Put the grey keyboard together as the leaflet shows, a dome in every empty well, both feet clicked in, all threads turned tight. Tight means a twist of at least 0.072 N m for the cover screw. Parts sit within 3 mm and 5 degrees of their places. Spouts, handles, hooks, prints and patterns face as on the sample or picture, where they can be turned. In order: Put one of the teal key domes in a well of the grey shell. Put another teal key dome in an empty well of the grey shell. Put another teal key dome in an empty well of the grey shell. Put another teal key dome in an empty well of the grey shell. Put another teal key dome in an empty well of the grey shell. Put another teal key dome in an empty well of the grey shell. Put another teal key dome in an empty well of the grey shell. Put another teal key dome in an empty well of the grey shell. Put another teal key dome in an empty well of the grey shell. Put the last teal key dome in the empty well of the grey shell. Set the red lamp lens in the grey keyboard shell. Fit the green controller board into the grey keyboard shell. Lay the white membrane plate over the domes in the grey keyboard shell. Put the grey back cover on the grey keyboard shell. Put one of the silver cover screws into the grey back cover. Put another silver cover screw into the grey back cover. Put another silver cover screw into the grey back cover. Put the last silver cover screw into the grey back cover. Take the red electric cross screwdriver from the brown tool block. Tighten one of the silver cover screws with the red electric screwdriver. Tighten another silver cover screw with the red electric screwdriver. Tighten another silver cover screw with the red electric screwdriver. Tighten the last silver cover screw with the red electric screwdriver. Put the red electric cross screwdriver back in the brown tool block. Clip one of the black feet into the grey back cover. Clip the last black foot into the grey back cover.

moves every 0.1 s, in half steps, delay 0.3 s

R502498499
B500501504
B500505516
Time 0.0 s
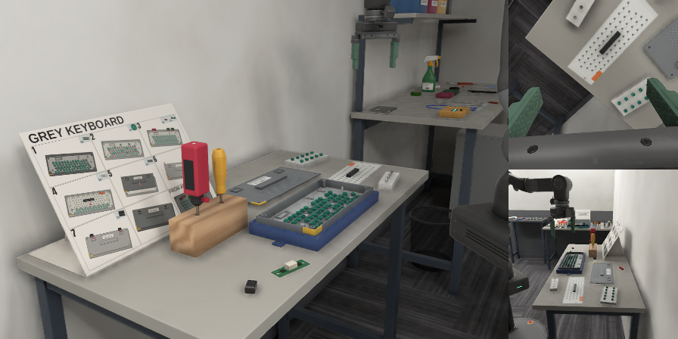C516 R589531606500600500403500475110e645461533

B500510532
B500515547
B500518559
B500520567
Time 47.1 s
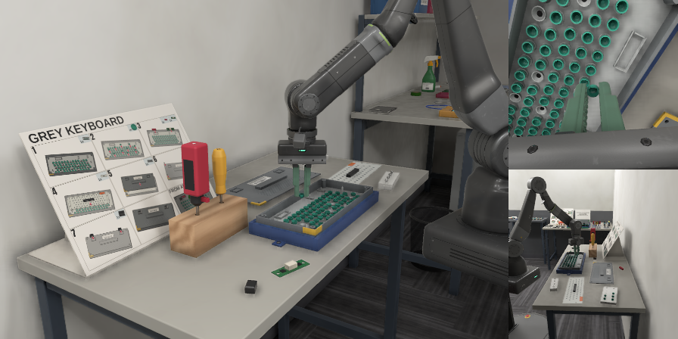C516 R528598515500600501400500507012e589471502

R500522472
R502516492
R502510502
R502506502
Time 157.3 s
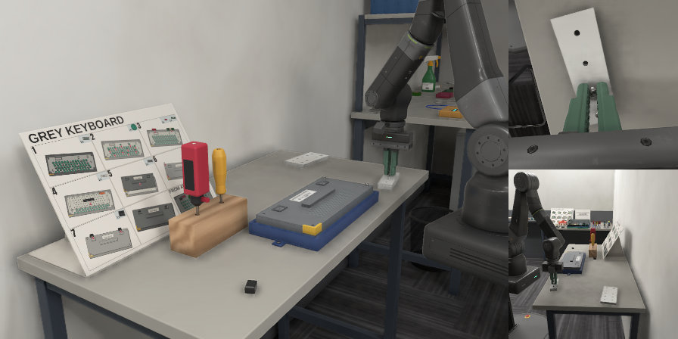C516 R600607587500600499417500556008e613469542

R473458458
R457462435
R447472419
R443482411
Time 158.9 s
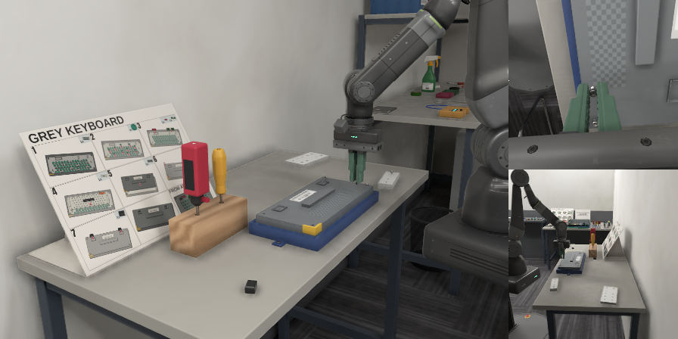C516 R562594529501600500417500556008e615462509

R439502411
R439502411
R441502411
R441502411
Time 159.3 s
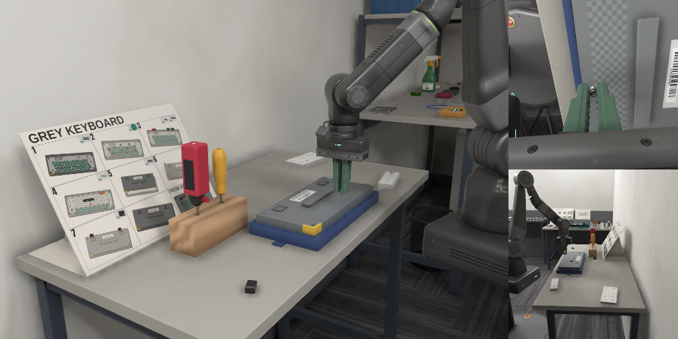C516 R549594510500600500417500556008e608463502

R445502415
R453504429
R465506448
R482508472
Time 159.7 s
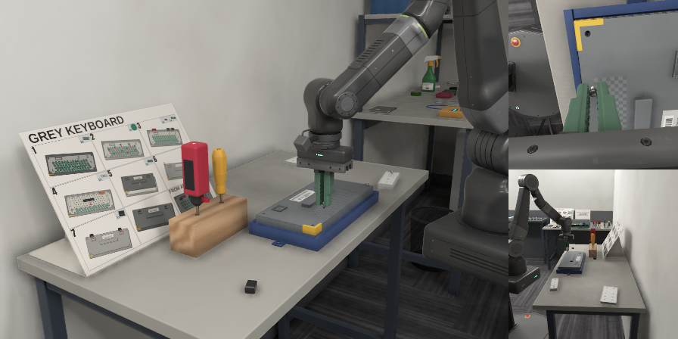C516 R536594491500600500417500556008e600467494

R494508492
R502508502
R502506502
hold
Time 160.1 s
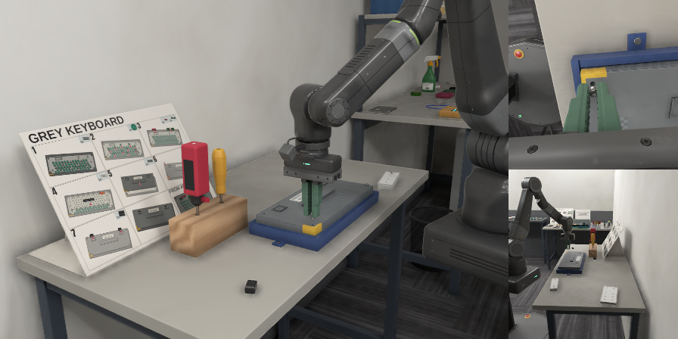C516 R530596481500600500417500556008e594470488

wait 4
R502500504
hold
hold
hold
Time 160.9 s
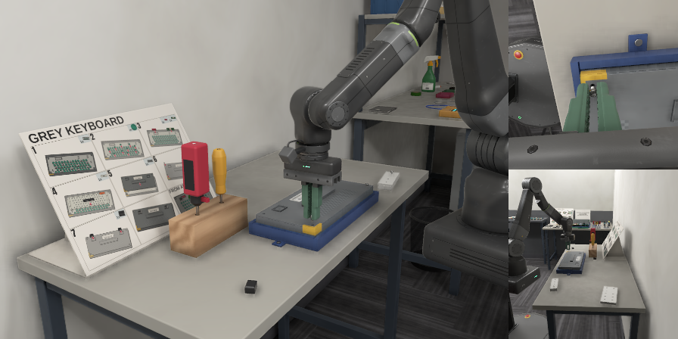C516 R530597481500600500417500556008e593471488

R504506500
R504514500
R502516500
R500514502
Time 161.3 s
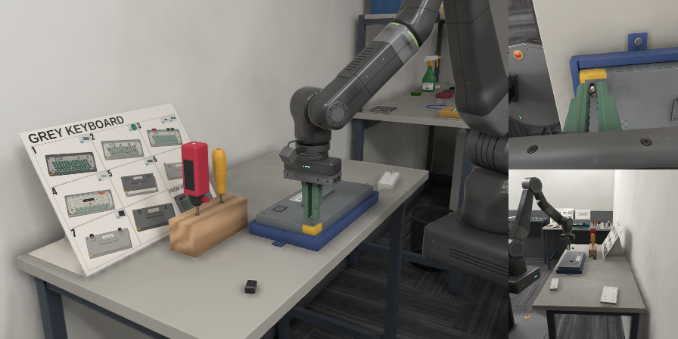C516 R530597482500600500417500556008e593471488

R502508502
hold
hold
hold
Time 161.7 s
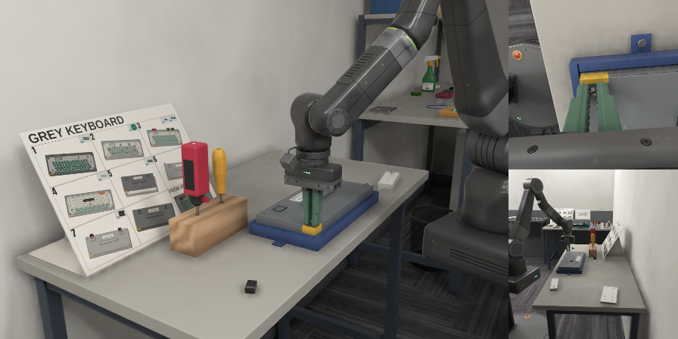C516 R530601482500600500417500556008e591472487

R502498502500500500512
hold
hold
hold
R500500500
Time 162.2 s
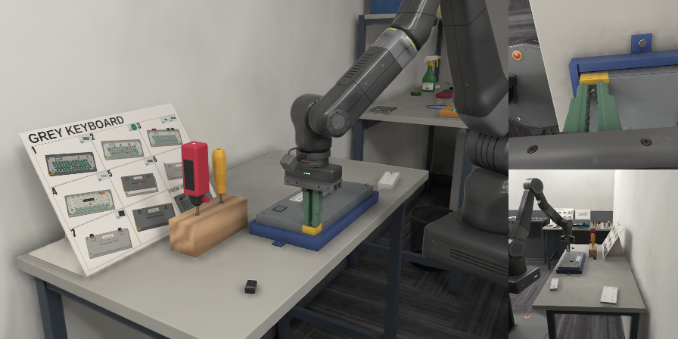C516 R530601482500600500417500556008e591472487

hold
hold
hold
R502488502
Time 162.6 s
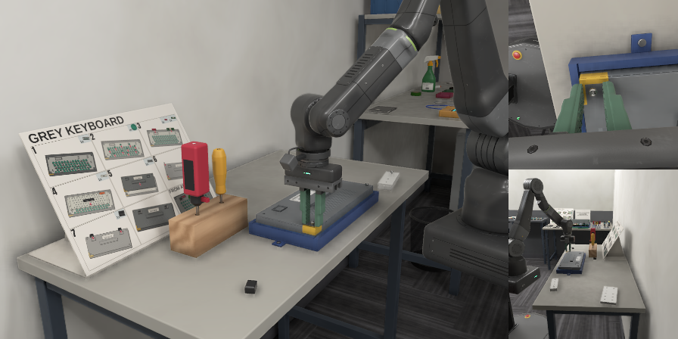C516 R530601482500600500417500556020e591472487

R504480506
R520482528
R537488554
R551492577
R559494591
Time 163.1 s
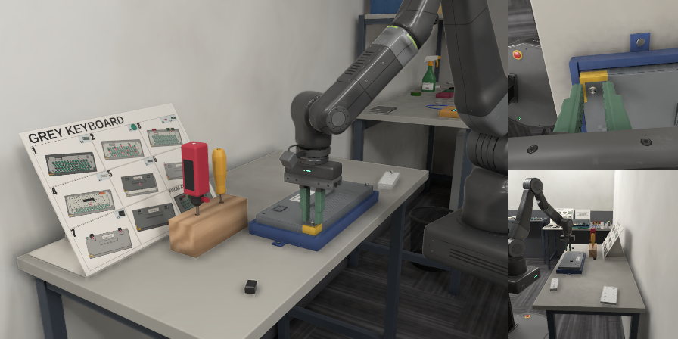C516 R530599482500600500417500556020e592471488

R563496595
R565498595
R563498595
R563498595
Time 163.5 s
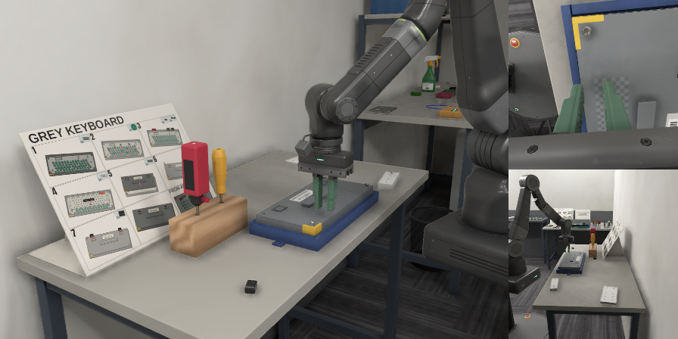C516 R540597497500600499417500556020e599467495

R563500595
R563500597
R563498597
R563498595
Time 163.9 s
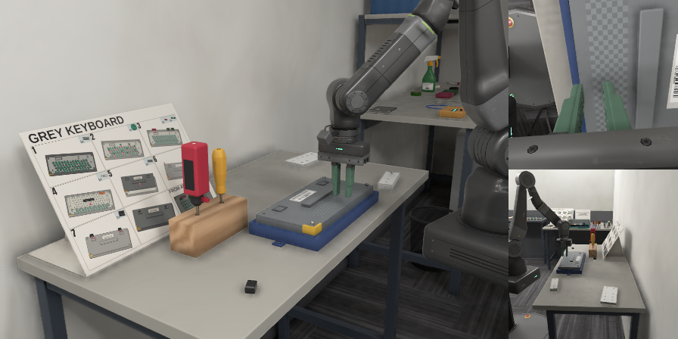C516 R553597517500600499417501556020e607464504

R563500595
R561500597
R561502597
R563502595
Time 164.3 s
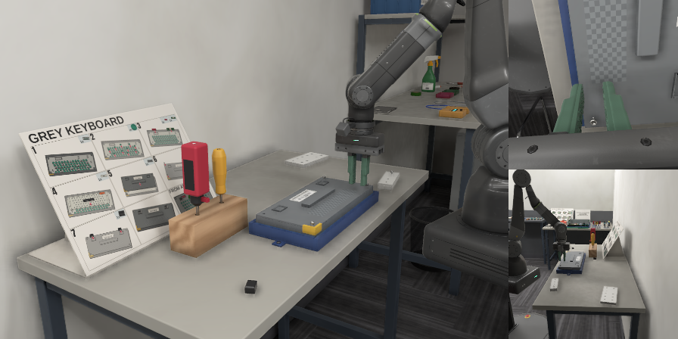C516 R567597537500600499417501556020e613462511

R563504595
R561504595
R561506597
R561510597
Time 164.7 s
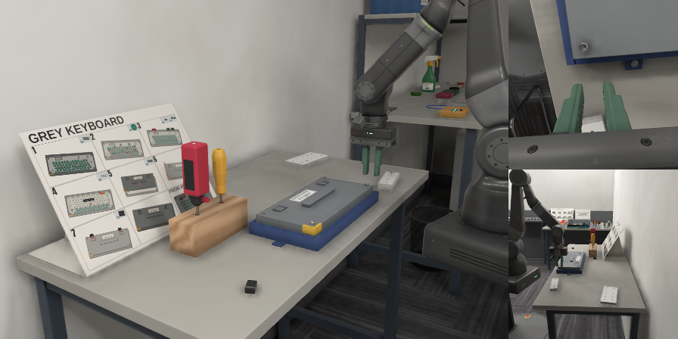C516 R580597557500600499417500556020e616462519

R561514597
R559520591
R547528573
R533532552
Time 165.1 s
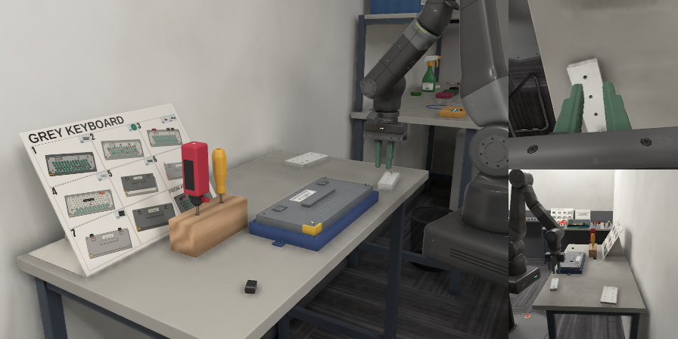C516 R593598577500600499417500556020e616464530

R514526526
R504516508
R500510500502500500500
R500508498
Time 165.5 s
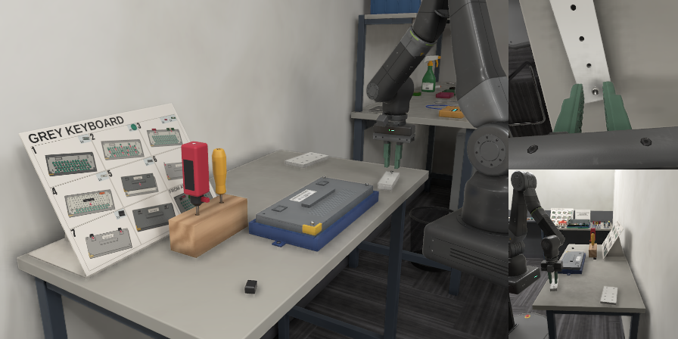C516 R603604593500600499417500556020e616468543

hold
hold
hold
hold
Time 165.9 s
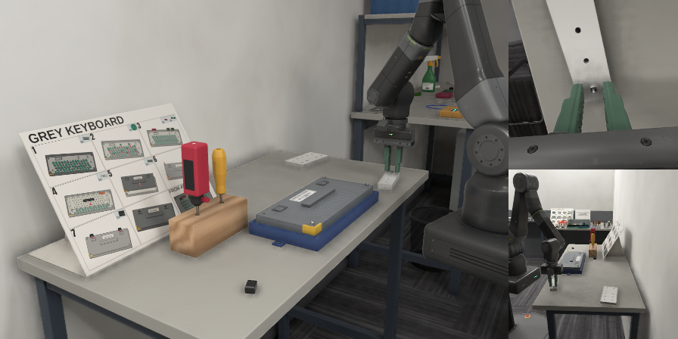C516 R603607594500600500417500556020e614470546

hold
R500500496
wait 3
R500498500500500500487
hold
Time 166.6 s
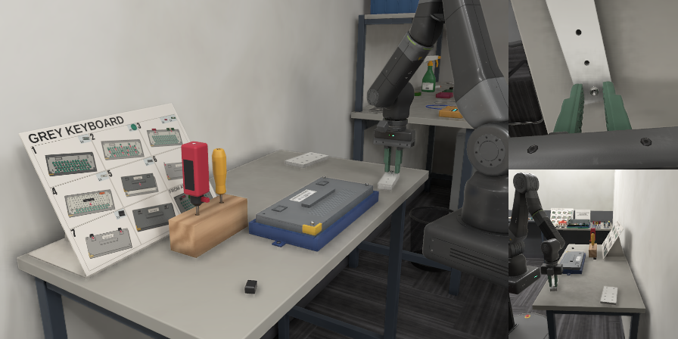C516 R603607593500600500417500556020e614470546

hold
hold
R500500498
hold
R500500498500500500497
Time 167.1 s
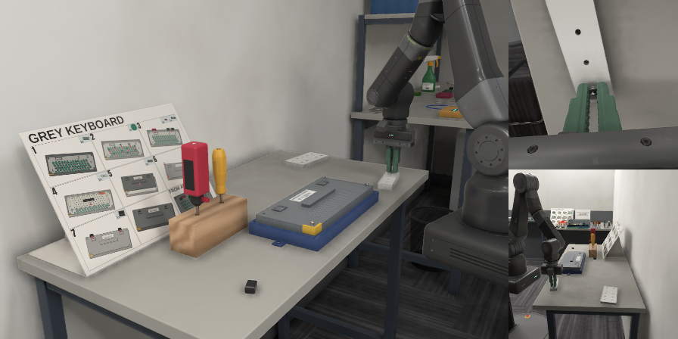C516 R603607594500600500417500556008e614470546

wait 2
R502496498
R502490498
R500480498
R498474496
R484464482
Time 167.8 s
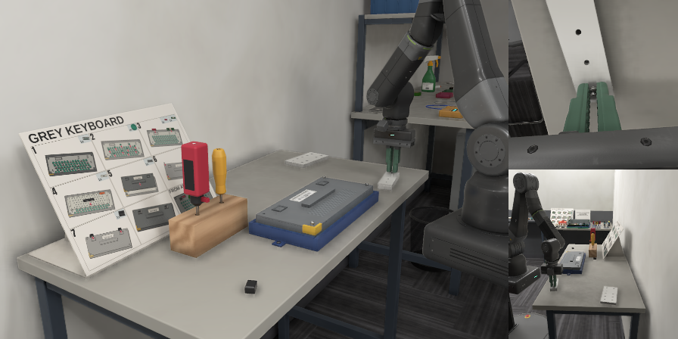C516 R603607593500600500417500556007e614470546

R466458466
R445462447
R431472433
R425482427
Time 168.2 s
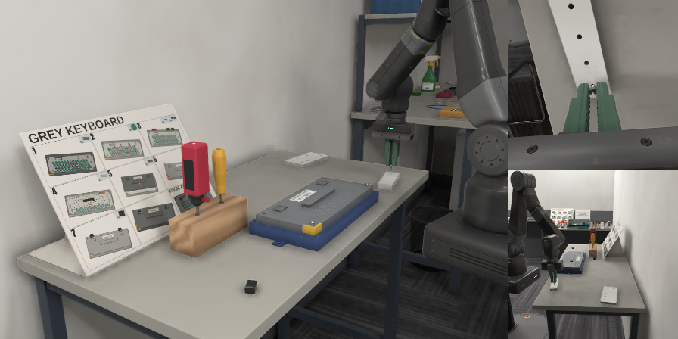C516 R601600591500600500417500556007e616467541

R425488425
R425490425
R423492425
R423494427
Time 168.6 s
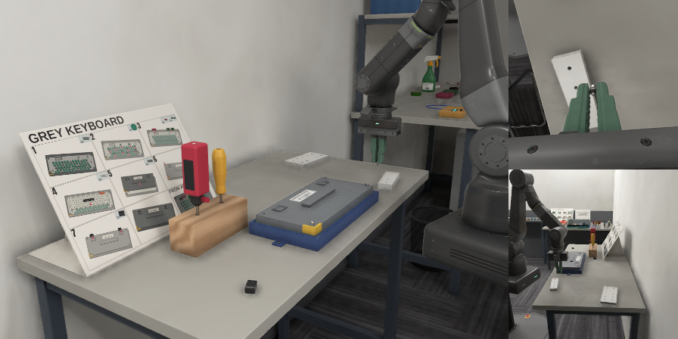C516 R586595577500600500417500556007e616464529

R423496427
R423498425
R423500425
R423500427
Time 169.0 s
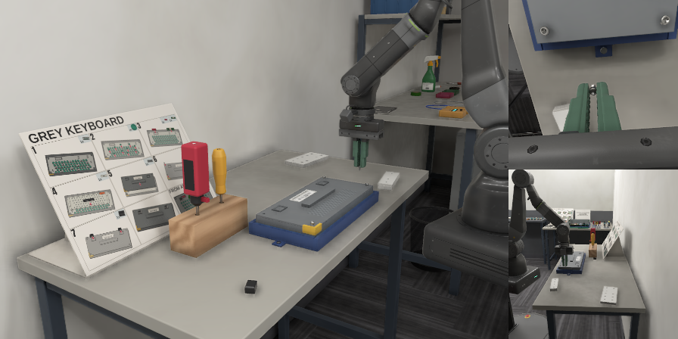C516 R570594562501600500417500556007e612463521

R423500427
R423500427
R423500425
R423500425
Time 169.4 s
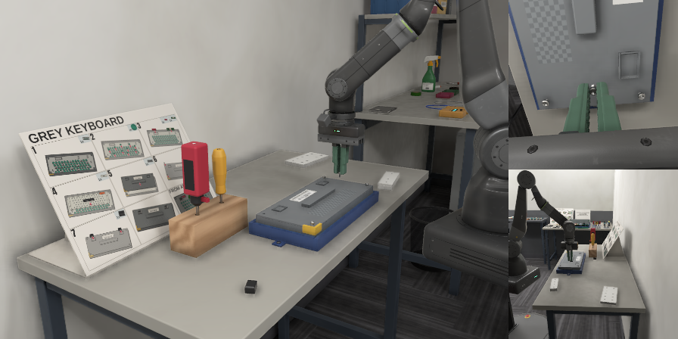C516 R554593546501600500417500556007e606464516

R423500427
R425500427
R425502427
R425502427
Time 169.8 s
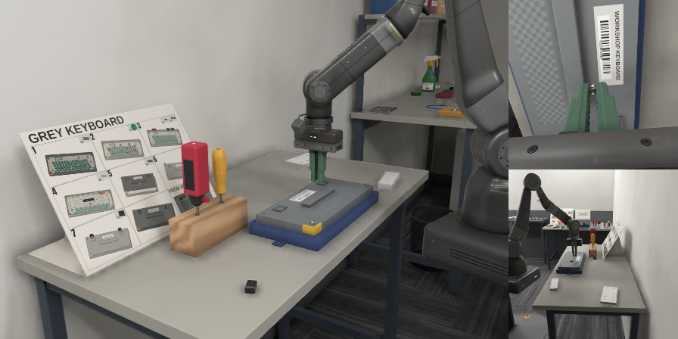C516 R537593530500600500417500556007e598467510

R425500429
R425500429
R429502431
R441504441
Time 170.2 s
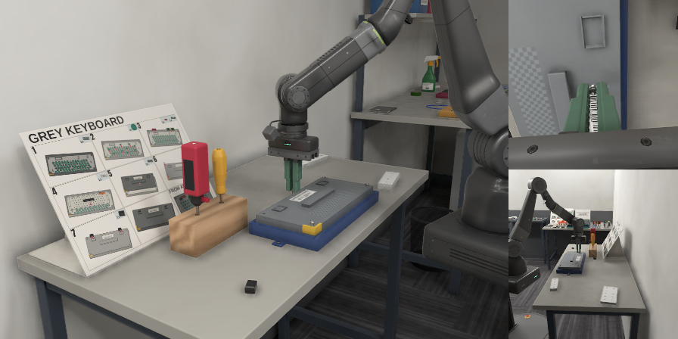C516 R521594515501600500417500556007e588471503

R457506457
R478508478
R494508494
R500506500
